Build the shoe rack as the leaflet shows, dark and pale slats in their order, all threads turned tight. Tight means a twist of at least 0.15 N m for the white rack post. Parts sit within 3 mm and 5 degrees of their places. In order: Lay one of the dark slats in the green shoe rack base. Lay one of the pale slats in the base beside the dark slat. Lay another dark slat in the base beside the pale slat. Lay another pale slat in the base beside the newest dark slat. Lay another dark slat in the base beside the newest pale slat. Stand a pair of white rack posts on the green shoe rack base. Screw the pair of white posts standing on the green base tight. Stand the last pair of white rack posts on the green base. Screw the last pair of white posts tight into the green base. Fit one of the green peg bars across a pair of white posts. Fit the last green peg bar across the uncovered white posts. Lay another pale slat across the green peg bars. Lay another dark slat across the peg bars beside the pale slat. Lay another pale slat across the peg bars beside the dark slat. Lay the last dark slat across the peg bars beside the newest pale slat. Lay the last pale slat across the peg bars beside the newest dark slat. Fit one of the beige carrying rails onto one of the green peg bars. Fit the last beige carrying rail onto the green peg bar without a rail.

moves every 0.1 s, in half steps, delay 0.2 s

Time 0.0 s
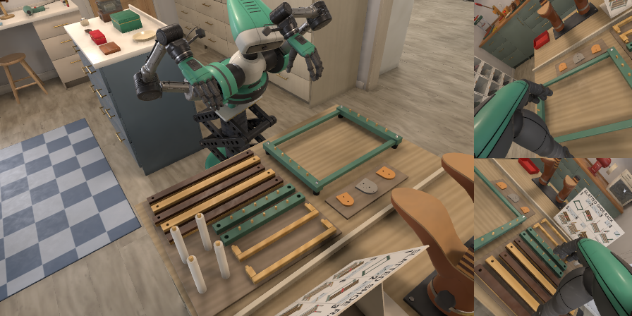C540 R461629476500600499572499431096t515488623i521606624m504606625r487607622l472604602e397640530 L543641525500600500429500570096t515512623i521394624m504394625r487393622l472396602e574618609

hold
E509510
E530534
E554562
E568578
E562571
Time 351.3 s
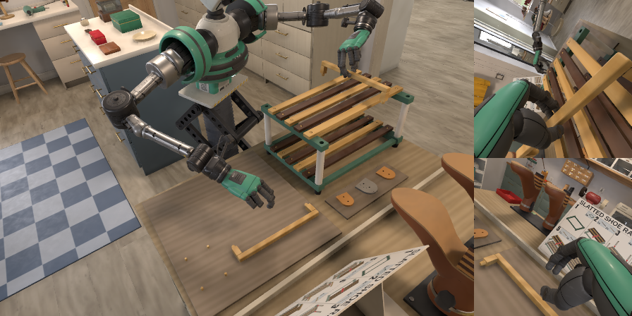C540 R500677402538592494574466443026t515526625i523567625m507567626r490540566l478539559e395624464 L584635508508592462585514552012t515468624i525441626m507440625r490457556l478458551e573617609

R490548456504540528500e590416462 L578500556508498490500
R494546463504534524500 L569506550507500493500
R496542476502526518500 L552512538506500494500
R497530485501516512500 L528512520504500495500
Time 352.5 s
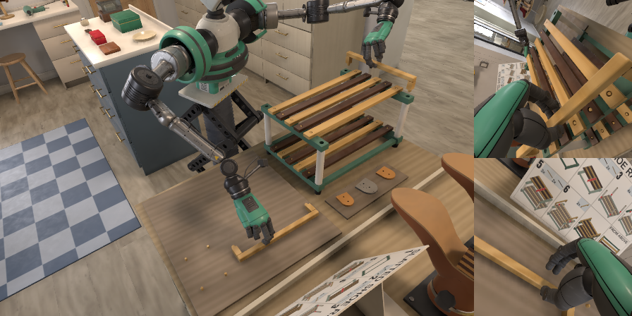C540 R497696389506599491552489415026t515526625i523567625m507567626r490540566l478539559e421604452 L610638525518594470585500553012t515468624i525441626m507440625r490457556l478458551e573614611

L496510501498496504500
L496508501t504477492i497513495
L498506501498498501500
hold
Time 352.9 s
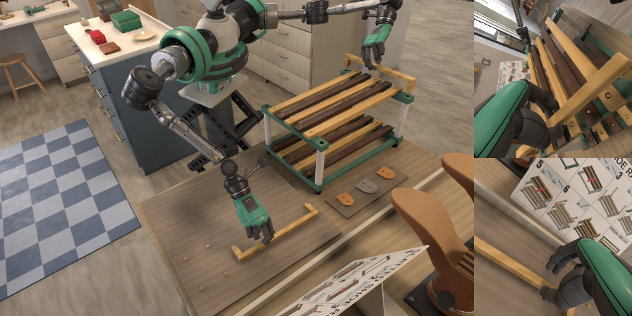C540 R497696389506599491552489415026t515526625i523567625m507567626r490540566l478539559e421604452 L610640525517594470583502555012t515468624i525441626m507440625r490457556l478458551e573616612

L498500501
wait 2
L500500500
L500504500
L500508500
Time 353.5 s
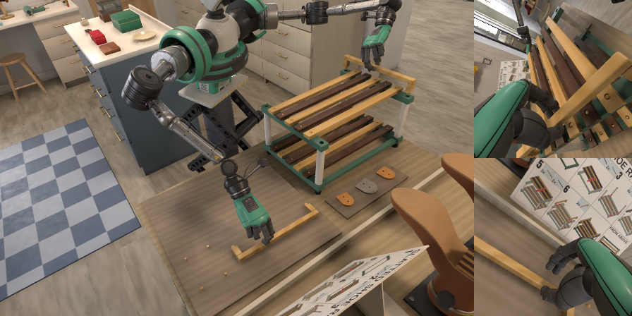C540 R497696389506599491552489415026t515526625i523567625m507567626r490540566l478539559e421604452 L610641525517594469583503556012t515468624i524441626m507441625r490457556l478458551e573616613

L498508501e500498507
L498506501
L500504500
L500504500
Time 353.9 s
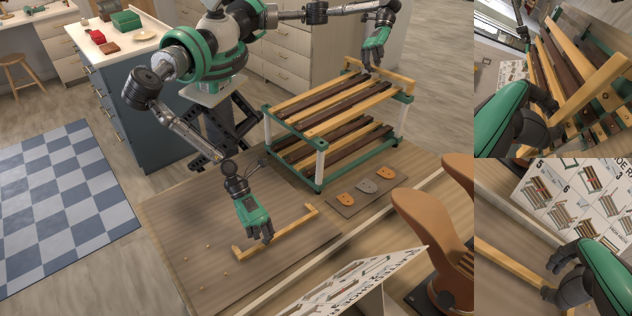C540 R497696389506599491552489415026t515526625i523567625m507567626r490540566l478539559e421604452 L610642525517594470583503556012t515468624i524441626m507441625r490457556l478458551e573616614

L500506500
L499506503
L499508503
L498510501
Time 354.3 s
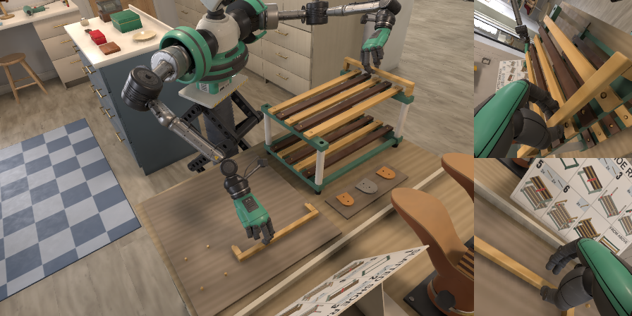C540 R497696389506599491552489415026t515526625i523567625m507567626r490540566l478539559e420604452 L610644525517594469583503556012t515468624i524441626m507440625r490457556l478458551e574617614

hold
L500502500
hold
hold
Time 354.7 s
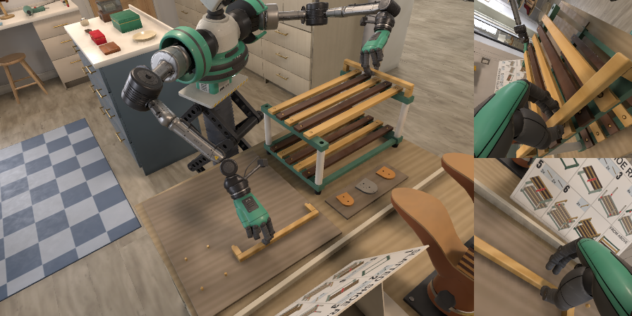C540 R497696389506599491552489415026t515526625i523567625m507567626r490540566l478539559e420604452 L610645526518594469583503556012t515468624i524441626m507440625r490457556l478458551e573618614

R500516500501502502500
R503532501
R502534499
R500530500e519506497
R500522500e519502497
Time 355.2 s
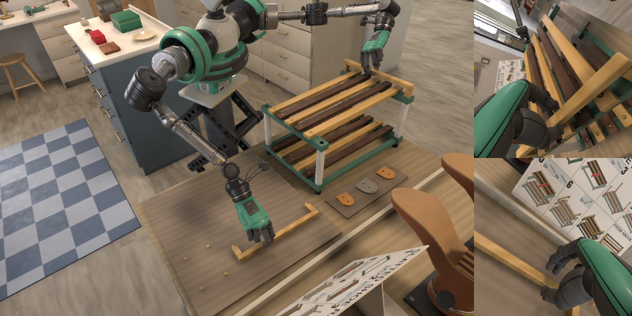C540 R497700389505600492552490415026t515526625i523567625m507567626r490540566l478539559e423605452 L610645526518594469583503556012t515468624i524441626m507440625r490457556l478458551e573618614

R500514500e516496499
R498506501
R500500500
hold
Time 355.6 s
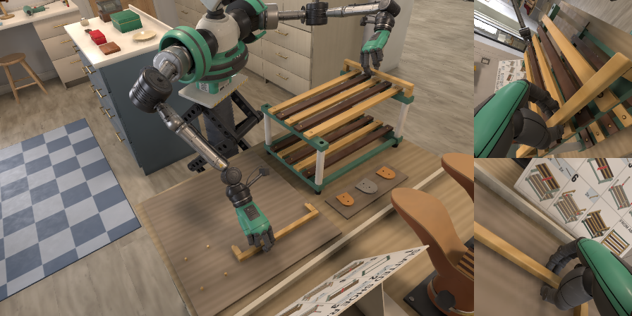C540 R497704389505600491552490415026t515526625i523567625m507567626r490540566l478539559e427606451 L610645526517594469583503556012t515468624i524441626m507440625r490457556l478458551e573618614

R500500500
Rt500503500i500497500m500496500 Lt503483495i498509497m499507497
Rt500506500i500495500m500494500 Lt501494499i499503499m500502499
Ri500495500m500494500 Lt500501500i500499500m500499500
Rt500505500i500495500m500494500 Lt500501500i500499500m500499500
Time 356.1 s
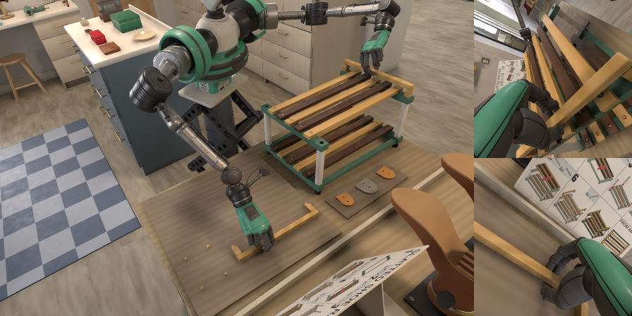C540 R497705389505599491552490415023t515528625i523565626m507565626r490540566l478539559e427606451 L610645526517594469583503556013t515469624i524441626m507440625r490457556l478458551e573617614

Rt500505500i500495500m500494500 Lt500501500i500498500m500498500
Rt499500500i500494500m500499499 Lt500502500i500498500m500498500
Rt500506498i500497499m499496498 Lt500505500i500493500m500494500r500501501l500501501
Rt501516494i499494497m499492496r500501498l501500499 Lt501510500i500488500m500490500r500501502l500500503
